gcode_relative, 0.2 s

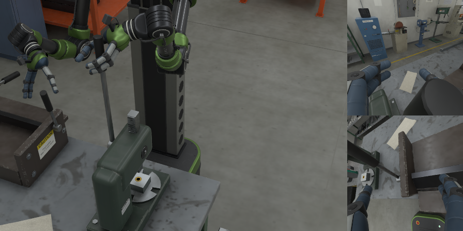R 606 -143 253, 54 35 -76, 1 -91 -41, 126, tips 0 -75 146, 12 74 147, -12 74 147. L 774 193 571, 83 -45 -34, -51 -85 -11, 55, tips 0 36 145, 12 -36 146, -12 -36 147. Camera 1718 857 1320, -71 -30 -64, -39 92 -1

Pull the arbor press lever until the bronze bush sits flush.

T1 G91 G1 X0.0 Y0.1 Z0.0
T2 G91 G1 X-2.6 Y0.3 Z0.0 A0.0 B0.0 C0.0 S59.7
T2 M100 (thumb) 0.0 6.0 0.1
T2 M100 (index) 0.0 -4.4 0.0
T2 M100 (middle) 0.0 -4.6 0.0
